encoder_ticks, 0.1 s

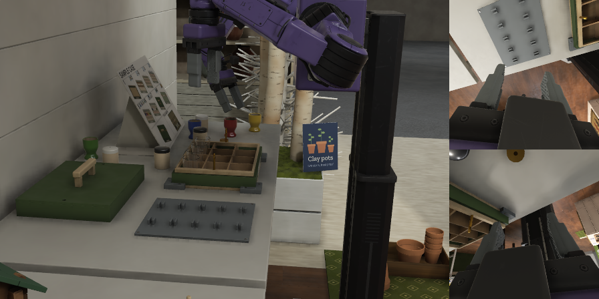R joints 127 48 28 122 -30 -67 84, 319 -194 131, -43 25 -87, -48 -88 -1, 67. L joints 142 103 62 126 -19 -153 63, 339 419 320, 0 0 -100, -50 -87 0, 57. Torso joints 832. Base. Camera 174 1701 533, 9 -96 -28, -100 -10 2
3490,2595,2365,3437,1707,1285,3001,67,3665,3214,2758,3487,1830,302,2760,57,832,0,0,2048

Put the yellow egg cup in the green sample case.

3545,2693,2266,3450,1642,1184,2910,71,3665,3215,2756,3487,1827,303,2759,57,833,0,0,2048
